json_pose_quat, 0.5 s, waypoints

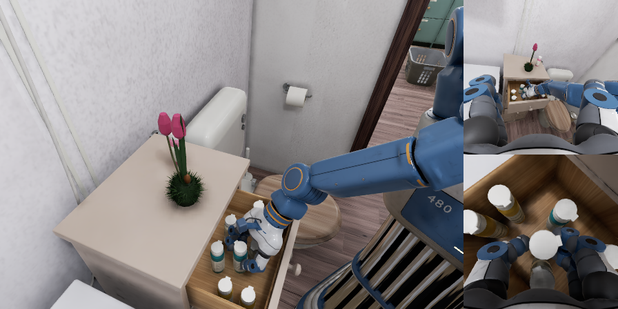R 558 -216 897, 58 -10 -81, -16 -99 0, 26, tips 0 -24 115, 15 24 117, -15 24 117. L 491 79 1297, 22 -95 -21, -87 -29 40, 115, tips 0 72 116, 15 -71 117, -15 -71 117. Camera 751 39 1466, -40 -64 -65, -85 52 1
{"right": {"position": [0.558, -0.216, 0.897], "rotation": [0.027, 0.948, -0.077, 0.307], "gripper": 0.026, "thumb": [0.000, -0.024, 0.115], "index": [0.015, 0.024, 0.117], "middle": [-0.015, 0.024, 0.117]}, "left": {"position": [0.491, 0.079, 1.297], "rotation": [0.487, 0.696, -0.345, 0.400], "gripper": 0.115, "thumb": [0.000, 0.072, 0.116], "index": [0.015, -0.071, 0.117], "middle": [-0.015, -0.071, 0.117]}}

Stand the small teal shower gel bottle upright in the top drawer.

{"right": {"position": [0.558, -0.216, 0.881], "thumb": [0.000, -0.025, 0.115], "index": [0.015, 0.025, 0.117], "middle": [-0.015, 0.025, 0.117]}}
